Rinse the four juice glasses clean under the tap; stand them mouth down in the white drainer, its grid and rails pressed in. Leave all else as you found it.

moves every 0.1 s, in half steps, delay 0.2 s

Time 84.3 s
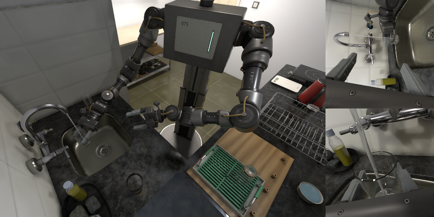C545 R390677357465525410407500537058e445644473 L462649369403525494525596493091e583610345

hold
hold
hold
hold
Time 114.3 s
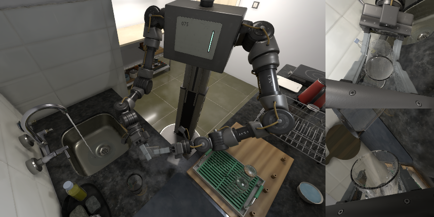C545 R490668330554540426514582555059e472644439 L494663336403521492514583553053e615613344

L501502502500500500490
hold
hold
hold
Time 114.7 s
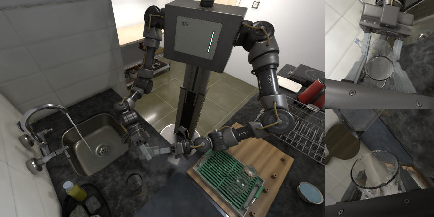C545 R490668330554540426514582555059e472644439 L494663336403521492514583553052e615614344

R500498500
R500498500500500500530
hold
hold
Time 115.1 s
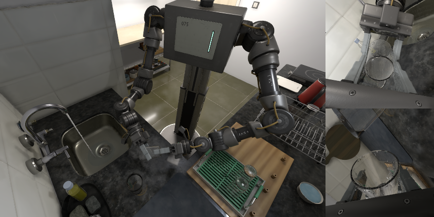C545 R490668330554540426514582555059e472644439 L494663336403521492514583553052e615614344

hold
hold
hold
R498500504
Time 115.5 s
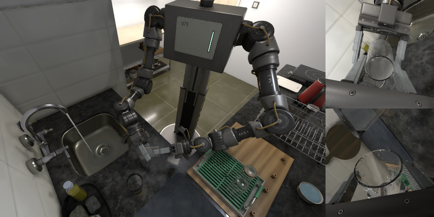C545 R490667330554540426514582555089e472644439 L494663336403522492514583553052e615614344

R488492517
R475482534e494510522
R461470555e485514534 L498498501
R447464566500500500516e468512544 L504496502500500497500
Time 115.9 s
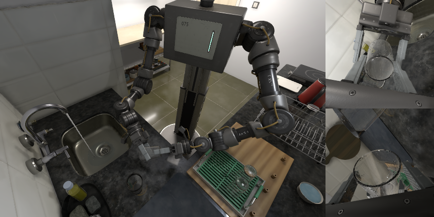C545 R489666332554540426514582555089e471645441 L494663336403521492514583553052e615614344

R435462567499502506500e435506557 L518488501502500493500
R438470540495502516500e424496548 L542478498505500486500
R447498473489502538500 L576464497509500476500
R461524409482500562500 L604452498513498465500
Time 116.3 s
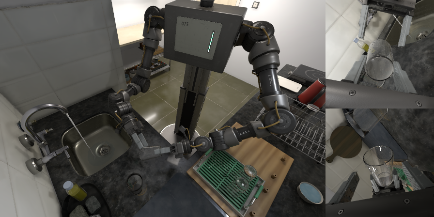C545 R478660343552541425512583554099e461646451 L496662336403525492517582554052e619610342

R475540381478496583500 L628448496517498457500
R483542392473488593500 L637450498518498454500e595376486
R489538420470480599500 L641454503517498449500e584374494
R491532449468472600500 L639458507514496446500e570382502
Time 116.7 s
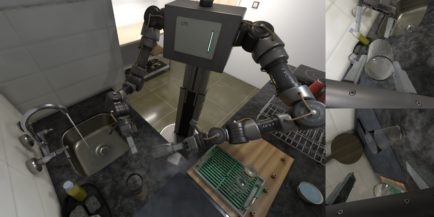C545 R471663330537549421482587545105e459642445 L514654336411544494532573560052e633595338

R497528470469466601500 L644468508516496442500e553392507
R502524483471462600500 L652482507515496438500e539404508
R509522498473460596500 L654500508513494435500
R513518507476462587500 L654522511509494430500
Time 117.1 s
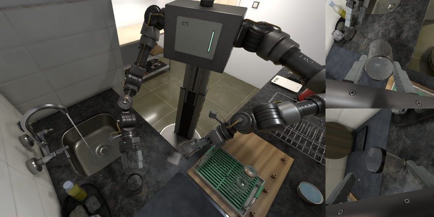C545 R469670318516550415418555516105e455639441 L545646337435576499555547569052e649568339

R510512510483470566500 L646550517505494428500
R506506511489480541500 L626574520502494430500
R502504506495490519500 L596594517499496443500e431516469
L563596513498498461500
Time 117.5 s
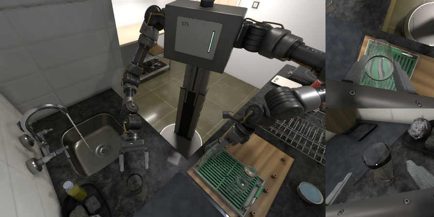C545 R471673318511545411401509492105e451638443 L571650338470595502566520573052e649561339

L533580507499500478500
L515556503
L504526502
hold
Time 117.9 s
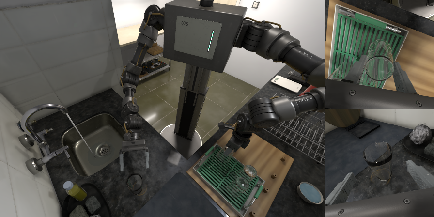C545 R472674319511544411401500487105e451637443 L585669341499600500567500574052e637568334

hold
hold
hold
hold
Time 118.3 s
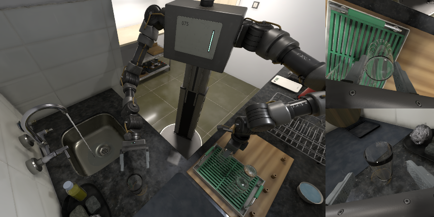C545 R472674319511543411401500487105e451637443 L586671341499600500567500574052e637569334

R502506486 L500506500
R503514470 L500516500
R505522454 L500524500
R506528445 L499526498
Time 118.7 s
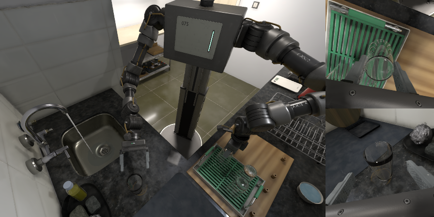C545 R472674318511543411401500487105e451637443 L586671341499600500567500574052e637569334

R507530440 L500524500
R505530438 L500522500500498500526
R506524448501502502500
R504520462501502502460
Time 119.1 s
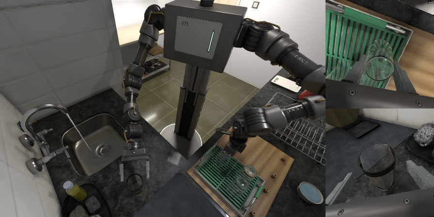C545 R473680308512543411401500487105e458633431 L585676341499600500567500574052e636572334

R501512479500502500460
R500506493500500500460
R500500500500500500460 L500498503
R498498501500500500460
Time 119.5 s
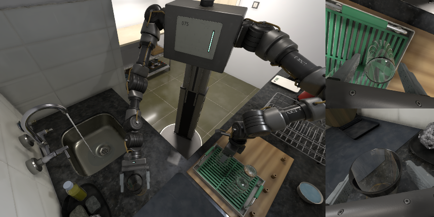C545 R474684299511543411401500488095e466627419 L586678341499600500567500574078e636574334

R500500500500500500460
R500500500500500500490
R500500500500500500490
R500500500500500500490
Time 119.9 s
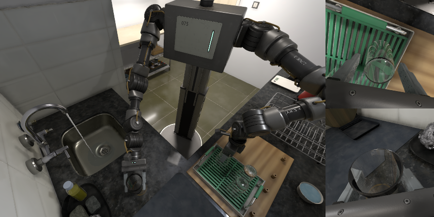C545 R473684299511543411401500488067e467627419 L585678341499600500567500574078e636574334

hold
hold
hold
hold
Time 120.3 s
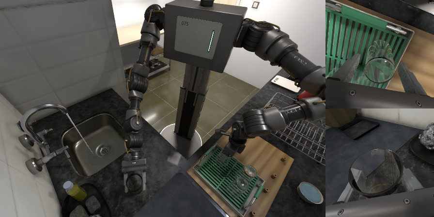C545 R474684299511543411401500488067e467626419 L585678341499600500567500575078e636574334

hold
hold
L500500500
hold
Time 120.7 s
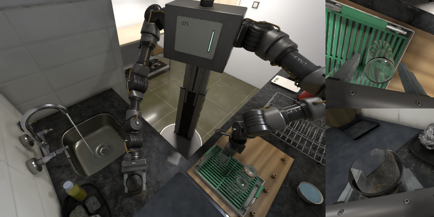C545 R474684299511543411401500488067e467626419 L585678341499600500567500575078e636574334

hold
hold
R498482501 L500484500
R494464502502502499500 L498466501500502500512
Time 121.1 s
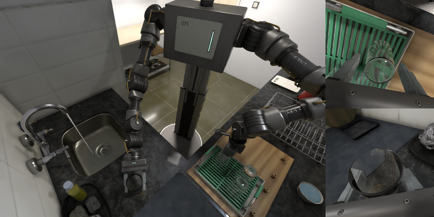C545 R474684299511543411401500488067e467626419 L585678341499600500567500575078e636574334

R471436505502510499500 L490440503497502502500
R443422508502518499500e451514535 L475426507496502508500e506454498
R405424514500528497500e452512536 L437436516493506520500
R377442521502538496500e457510533 L397460523488512534500
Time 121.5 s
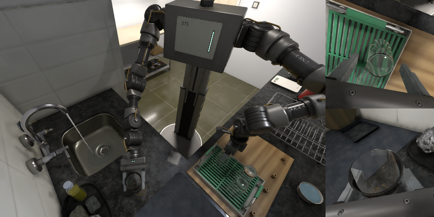C545 R472678300509544411400500490067e462628422 L585672341499600500567501574090e637570334

R365460530502546496500 L372480527486514541500
R364468539502550496500 L363486524488516544500
R366474552500552497500 L360488524490518546500
R370482567502556499500 L360488524491520544500e475548497
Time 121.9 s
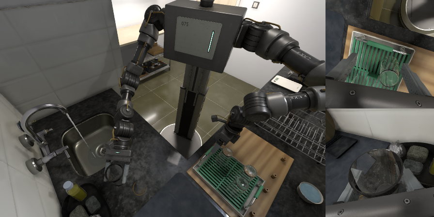C545 R450666304489546412401503514067e453630429 L568663345479598494570519569090e635568333

R380492587502558499500 L361488523493522543500e469550499
R391502601501558502500e490522543 L362488520494522542500e466554501
R407518616501556502500 L361490518497524542500e462560504
R426528624501556504500 L361490516499524541500e454562505
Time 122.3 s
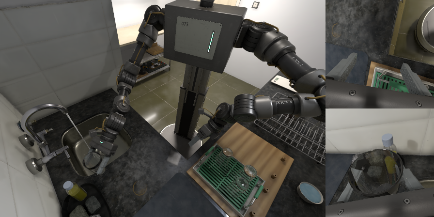C545 R422662319455547424415504553067e447633439 L537660350448585494569546556090e627579332

R445536632501552504500 L369492512499526538500e446556506
R460542632501548504500 L382492510501524534500e446548506
R459548627501546504500 L410494508501520527500
R453546609500540507500 L442496507501512517500
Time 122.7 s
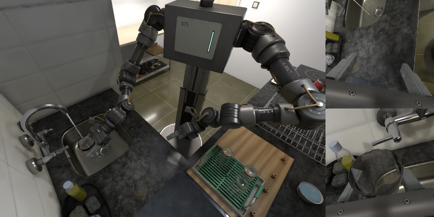C545 R408667344430546445439502579067e446638448 L511658353428569504563563545090e616589333

R431536571502530506500 L472498503
R415522527501518504500 L490500500501502504500
R422508497501510502500
R445504487
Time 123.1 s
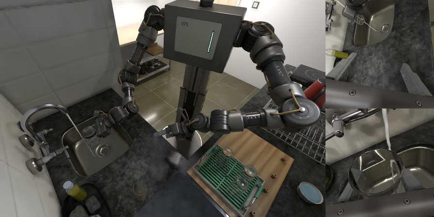C545 R399675361419544462458501591067e446639451 L500657355422562510560569541090e612592334

R474500489500500500500
hold
L501498502
hold
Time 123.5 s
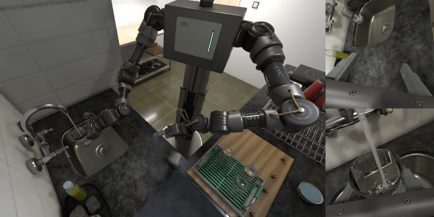C545 R387676360417544466462500593067e444637449 L500658354421561510559569541090e613593334

hold
hold
hold
hold
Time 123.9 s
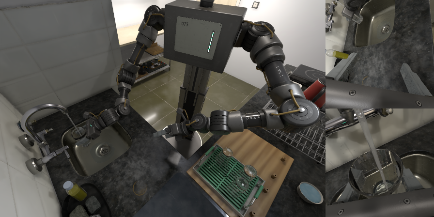C545 R387676360417544466462500593067e444637449 L500657354421561510559569541090e612593334

hold
hold
hold
hold
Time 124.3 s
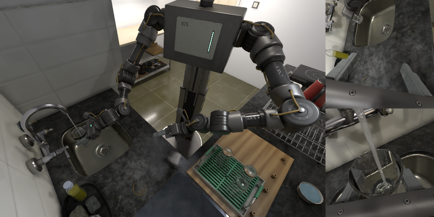C545 R387676360417544466462500593067e444637449 L500657354421561510559569541090e612593334

hold
hold
hold
hold
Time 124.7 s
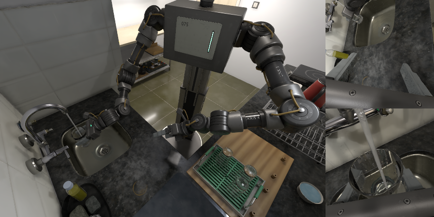C545 R387676360417544466462500593067e444637449 L500657354421561510559569541090e612593334

hold
hold
hold
hold
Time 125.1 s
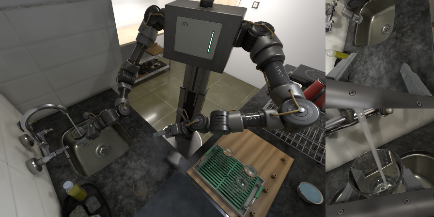C545 R387676360417544466462500593067e444637449 L500657354421561510559569541090e612593334

hold
hold
hold
hold
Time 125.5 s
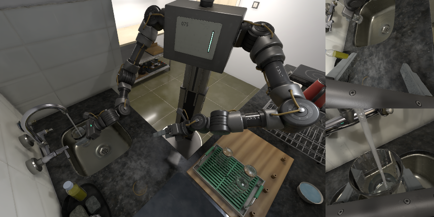C545 R387676360417544466462500593067e444637449 L500657354421561510559569541090e612593334

hold
hold
hold
hold
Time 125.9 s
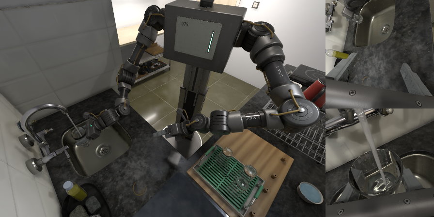C545 R387676360417544466462500593067e444637449 L500657354421561510559569541090e612593334

hold
hold
hold
hold
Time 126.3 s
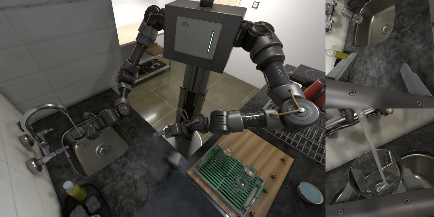C545 R387676360417544466462500593067e444637449 L500657354421561510559569541090e612593334

hold
hold
hold
hold
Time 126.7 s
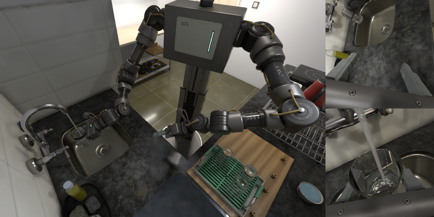C545 R387676360417544466462500593067e444637449 L500657354421561510559569541090e612593334

hold
hold
hold
hold
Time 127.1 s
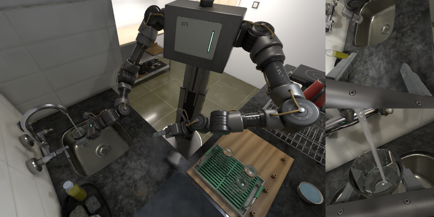C545 R387676360417544466462500593067e444637449 L500657354421561510559569541090e612593334

hold
hold
hold
hold
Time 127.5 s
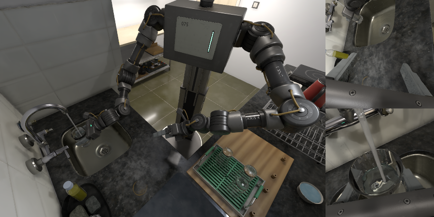C545 R387676360417544466462500593067e444637449 L500657354421561510559569541090e612593334

hold
hold
hold
hold
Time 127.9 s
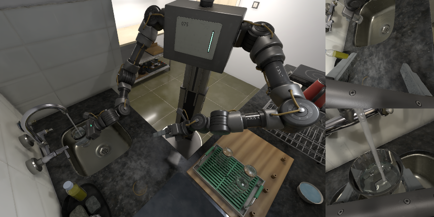C545 R387676360417544466462500593067e444637449 L500657354421561510559569541090e612593334

hold
hold
hold
hold
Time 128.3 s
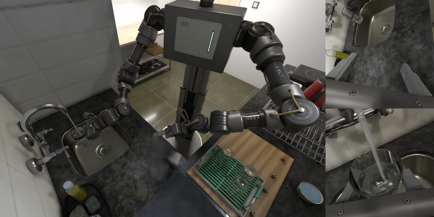C545 R387676360417544466462500593067e444637449 L500657354421561510559569541090e612593334

hold
hold
hold
hold
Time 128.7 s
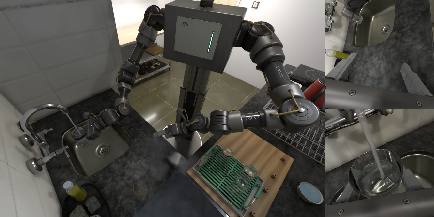C545 R387676360417544466462500593067e444637449 L500657354421561510559569541090e612593334

hold
hold
hold
hold
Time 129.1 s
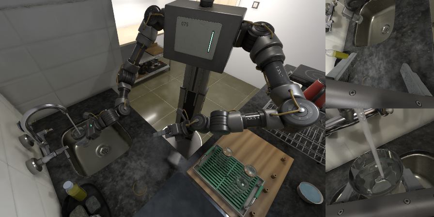C545 R387676360417544466462500593067e444637449 L500657354421561510559569541090e612593334

hold
hold
hold
hold
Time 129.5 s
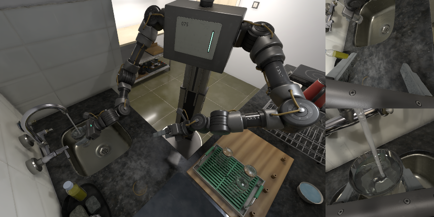C545 R387676360417544466462500593067e444637449 L500657354421561510559569541090e612593334

hold
hold
hold
hold
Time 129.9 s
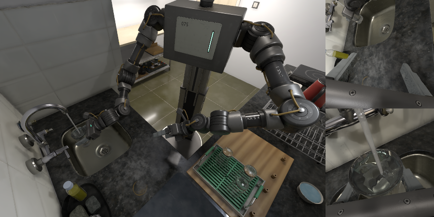C545 R387676360417544466462500593067e444637449 L500657354421561510559569541090e612593334

hold
hold
hold
hold
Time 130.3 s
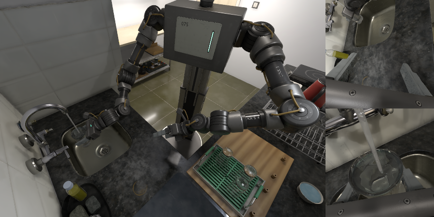C545 R387676360417544466462500593067e444637449 L500657354421561510559569541090e612593334

hold
hold
hold
hold
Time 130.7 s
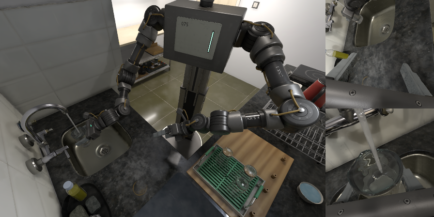C545 R387676360417544466462500593067e444637449 L500657354421561510559569541090e612593334

hold
hold
hold
hold
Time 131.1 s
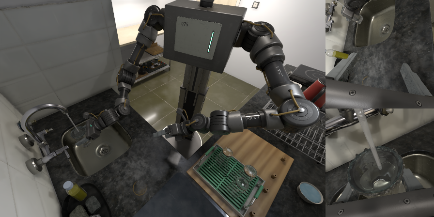C545 R387676360417544466462500593067e444637449 L500657354421561510559569541090e612593334

hold
hold
hold
hold
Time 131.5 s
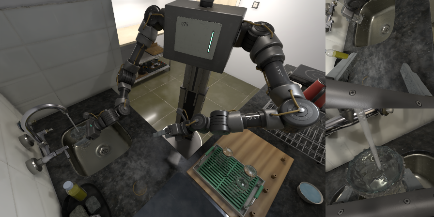C545 R387676360417544466462500593067e444637449 L500657354421561510559569541090e612593334

R512496506489498496500
R524496512477498490500
R541498524461496482500
R552496528446494476500
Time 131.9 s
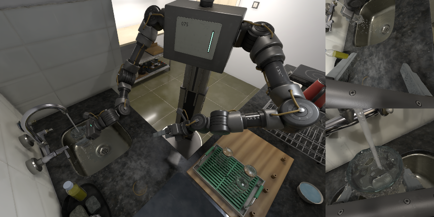C545 R388676360418544463462505592067e444639452 L500658354421561510559569541090e612593334

R547494529436494469500
R536492520432496464500
R520492510433498458500
R511494504433500455500
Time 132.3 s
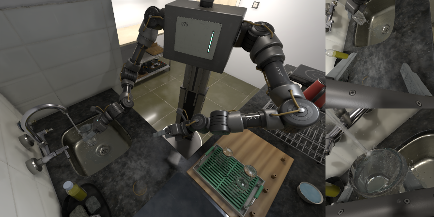C545 R397676365426542447462539584067e445643466 L500657354421561510559569541090e612593334

R504494502433500455500
R505494504433500458500
R505492504432500457500
R506492505433500455500
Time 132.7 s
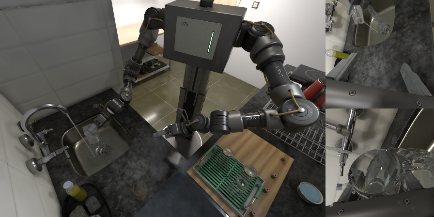C545 R399675366438533429480581556067e447646479 L500658354421561510559569541090e613593334

R505492506433500455500
R502492506433500455500
R502492506433500455500
R502490509438500459500
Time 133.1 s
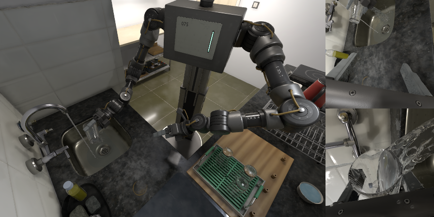C545 R400673367445512417511599507067e454650484 L500657354421561510559569541090e612593334

R503494508450500468500
R502494506465500477500
R501496502482500489500
R498498501494500495500
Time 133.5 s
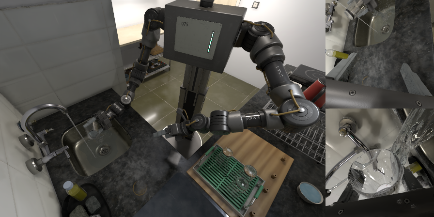C545 R401672368446494416534590472067e460652481 L500657354421561510559569541090e612593334

hold
hold
hold
hold
